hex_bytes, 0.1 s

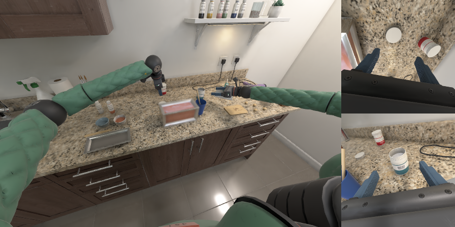R 346 447 781, -78 29 56, 59 0 81, 92. L -75 386 705, 8 92 40, -18 -38 91, 80. Camera 558, 0 66 76, 100 0 0

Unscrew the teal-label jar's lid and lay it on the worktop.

7FF8017FE7FF80080029A7FE800800800800801463
